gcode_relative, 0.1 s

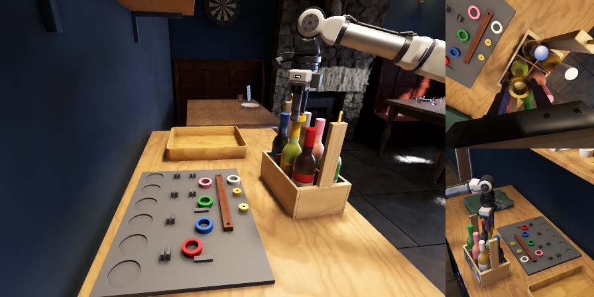R 488 -574 265, -1 0 -100, -69 -72 0, 44. Base. Camera 809 -4 427, -17 -90 -40, -98 18 2

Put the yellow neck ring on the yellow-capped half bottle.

G91 G1 X0.2 Y0.0 Z-1.3 A0.0 B0.0 C0.0 S36.3
